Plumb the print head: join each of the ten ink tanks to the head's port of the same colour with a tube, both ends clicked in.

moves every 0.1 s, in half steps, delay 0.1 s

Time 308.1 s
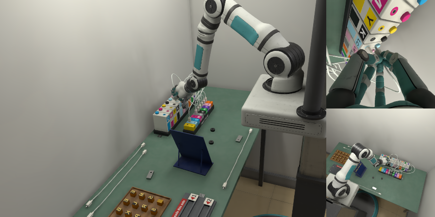C530 R498706637453558566467419548003t500493641i512496650m509507644r492507644l489496652e551571570

R492514515
hold
R502498499
hold
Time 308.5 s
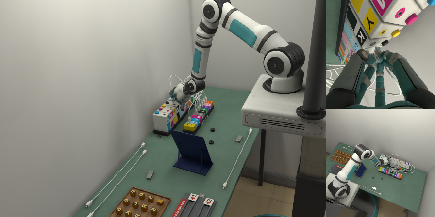C530 R496709640452558566466418547003t500493641i512496650m509507644r492507644l489496652e549577573

hold
R504504498502500504500
R507512497504500505500
R507516497
R505514496503500501500
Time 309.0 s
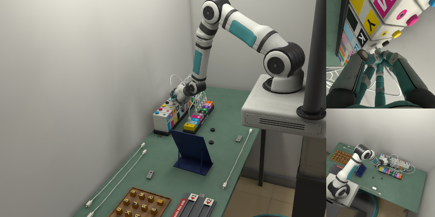C530 R496710640451556567468417546003t500493641i512496650m509507644r492507644l489496652e549579574

R503512496503500501500m488488490
R504514494503500501500
R505514496
hold
